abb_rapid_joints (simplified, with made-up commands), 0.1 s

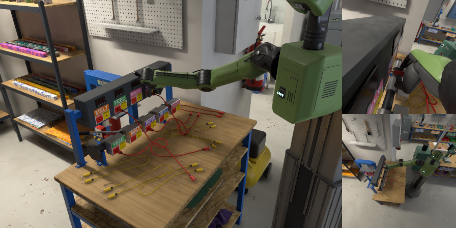R joints 27 54 61 -105 127, 382 -707 210, 14 -38 -92, -89 -46 6, 2, tips 17 34 106, 18 58 108, 7 45 63, -10 43 55. Torso joints 859. Base. Camera 806 668 855, -32 -82 -47, -93 38 -3
MoveAbsJ [27.2,53.6,61.3,-105.3,126.7], v10, fine, tool0;
g_MoveTo 2.3;
Set_thumb [16.6,33.9,106.2];
Set_index [18.4,57.5,107.8];
Set_middle [6.5,44.8,62.7];
Set_ring [-10.1,43.1,55.4];
Set_torso [858.7];
Set_base [0.0,0.0,0.0];

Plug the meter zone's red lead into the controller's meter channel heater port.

MoveAbsJ [28.6,53.5,59.4,-103.8,126.4], v80, fine, tool0;
g_MoveTo 0.0;
Set_thumb [18.8,53.6,94.2];
Set_index [23.3,37.5,94.0];
Set_ring [-10.0,42.2,56.0];
Set_base [0.1,0.0,0.0];
